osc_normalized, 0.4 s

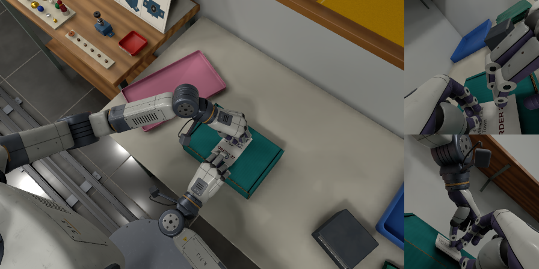R 454 -130 917, 81 -9 -58, 58 -2 82, 26, tips 15 26 125, 24 67 125, 6 67 125, -10 40 66, -21 39 60. L 540 -137 896, 8 -25 -96, -30 92 -26, 2, tips 15 -38 124, 24 -55 125, 6 -55 125, -10 -40 66, -22 -39 60. Base. Camera 224 -277 1760, 29 26 -92, 56 -83 -6

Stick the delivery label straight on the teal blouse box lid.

[0.030, -0.169, 0.019, 0.034, 0.394, 0.141, 0.46, 0.000, 0.000, 0.000, 0.000, 0.000, 0.000, 0.000, 0.000, 0.000, 0.000, 0.000, 0.000, 0.000, 0.000, 0.000, 0.000, 0.000, 0.000, 0.000, 0.000, 0.000, 0.81, 0.003, -0.010, -0.008, 0.000, 0.000, 0.000, 0.000, 0.000, 0.000, 0.000, 0.000, 0.000, 0.000, 0.000, 0.000, 0.000, 0.000, 0.000]
